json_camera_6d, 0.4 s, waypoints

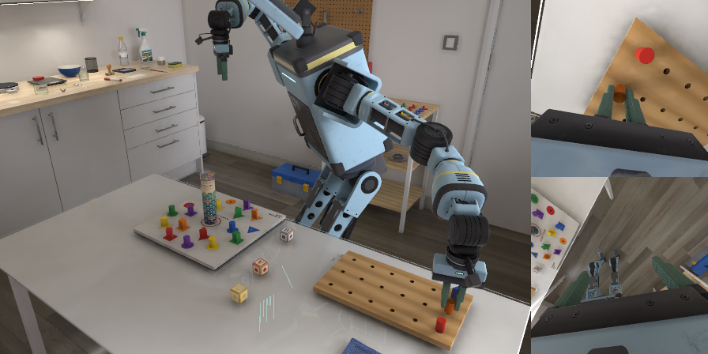R -175 -416 1760, 1 91 42, -24 -40 88, 110. L 451 308 1060, -1 91 42, -95 -14 29, 20. Base. Camera 778, -1 -91 -42
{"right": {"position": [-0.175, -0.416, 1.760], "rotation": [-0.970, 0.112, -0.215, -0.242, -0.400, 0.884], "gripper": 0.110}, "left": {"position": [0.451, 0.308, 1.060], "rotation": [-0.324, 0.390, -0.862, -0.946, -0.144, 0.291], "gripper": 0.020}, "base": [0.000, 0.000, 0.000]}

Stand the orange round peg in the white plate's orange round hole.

{"right": {"position": [-0.175, -0.416, 1.761], "rotation": [-0.970, 0.112, -0.216, -0.242, -0.400, 0.884], "gripper": 0.110}, "left": {"position": [0.425, 0.243, 1.061], "rotation": [-0.324, 0.391, -0.862, -0.946, -0.144, 0.291], "gripper": 0.000}, "base": [0.000, 0.000, 0.000]}
